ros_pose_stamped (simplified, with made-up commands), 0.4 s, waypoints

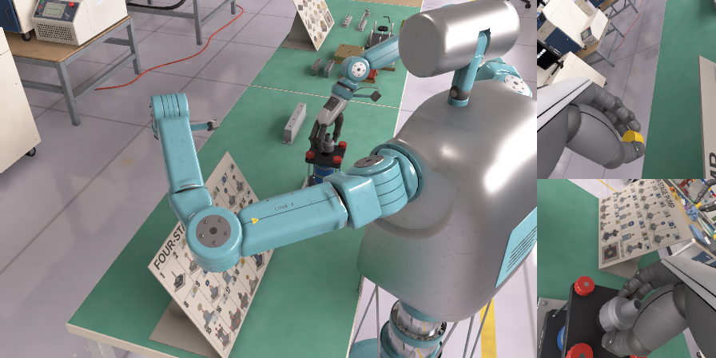R 434 -74 1005, 0 -1 -100, 5 100 -1, 46, tips 15 16 124, 24 77 125, 6 77 126. L 511 383 1118, 0 0 -100, -94 34 0, 13, tips 15 -31 124, 24 -57 125, 6 -61 125. Base. Camera -310 844 1783, 58 -54 -62, -68 -74 0
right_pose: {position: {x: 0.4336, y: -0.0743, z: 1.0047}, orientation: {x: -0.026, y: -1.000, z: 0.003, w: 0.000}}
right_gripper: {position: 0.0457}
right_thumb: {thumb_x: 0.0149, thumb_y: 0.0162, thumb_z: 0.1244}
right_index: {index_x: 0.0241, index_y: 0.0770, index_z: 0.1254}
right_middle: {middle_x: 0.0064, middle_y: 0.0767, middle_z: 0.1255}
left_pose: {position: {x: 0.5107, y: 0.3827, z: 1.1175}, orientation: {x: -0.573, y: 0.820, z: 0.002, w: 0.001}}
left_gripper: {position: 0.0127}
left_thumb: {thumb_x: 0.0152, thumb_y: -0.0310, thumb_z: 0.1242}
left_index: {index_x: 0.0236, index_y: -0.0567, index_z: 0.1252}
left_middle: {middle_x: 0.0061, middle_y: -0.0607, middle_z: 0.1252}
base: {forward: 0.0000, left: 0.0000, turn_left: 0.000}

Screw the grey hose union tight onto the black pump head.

right_pose: {position: {x: 0.4336, y: -0.0724, z: 1.0034}, orientation: {x: 0.389, y: -0.921, z: 0.002, w: 0.001}}
right_gripper: {position: 0.0451}
right_thumb: {thumb_x: 0.0150, thumb_y: 0.0160, thumb_z: 0.1244}
right_index: {index_x: 0.0241, index_y: 0.0772, index_z: 0.1254}
right_middle: {middle_x: 0.0064, middle_y: 0.0763, middle_z: 0.1255}
left_pose: {position: {x: 0.5107, y: 0.3830, z: 1.1171}, orientation: {x: -0.573, y: 0.820, z: 0.002, w: 0.001}}
left_gripper: {position: 0.0000}
left_thumb: {thumb_x: 0.0146, thumb_y: -0.0431, thumb_z: 0.1209}
left_index: {index_x: 0.0235, index_y: -0.0533, index_z: 0.1244}
left_middle: {middle_x: 0.0057, middle_y: -0.0516, middle_z: 0.1215}
base: {forward: -0.0002, left: 0.0002, turn_left: 0.000}
